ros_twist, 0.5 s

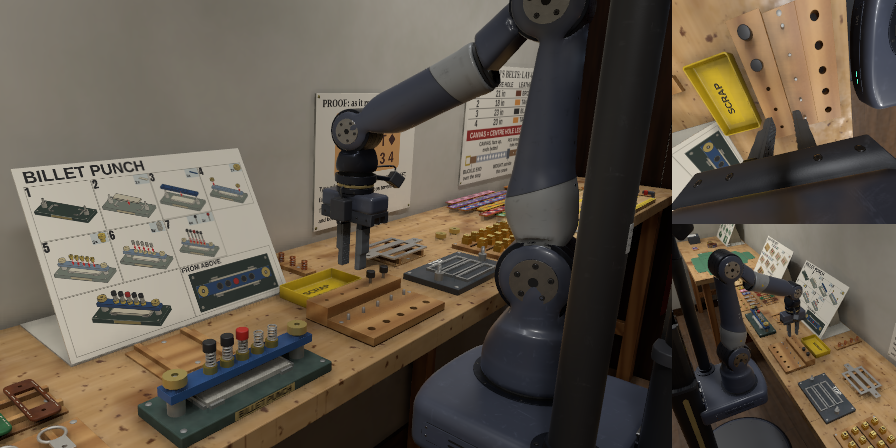R 364 70 103, 0 1 -100, -100 -1 0, 27. Base. Camera -239 779 413, 65 -72 -26, -74 -68 3

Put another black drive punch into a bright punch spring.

twist: {linear: {x: 0.032, y: -0.140, z: -0.033}, angular: {x: 0.00, y: 0.00, z: 0.00}}
gripper: {position: 0.027}
cmd_vel: {linear: {x: 0.000, y: 0.000}, angular: {z: 0.000}}
